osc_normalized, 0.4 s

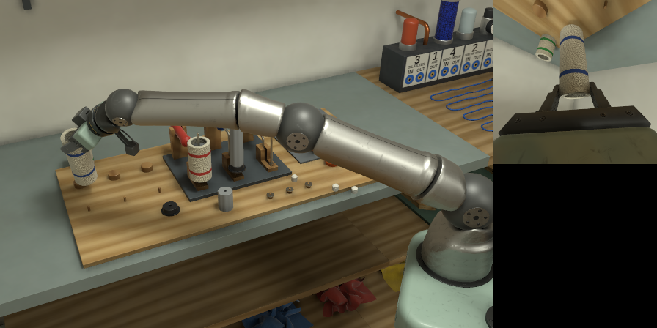R 916 104 195, 80 -17 -58, 1 96 -27, 55. Base. Camera 144 996 825, 30 -79 -54, -94 -35 -1

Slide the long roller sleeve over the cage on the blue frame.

[0.153, 0.075, -0.089, -0.370, -0.147, 0.215, 0.09, 0.000, 0.000, 0.000]
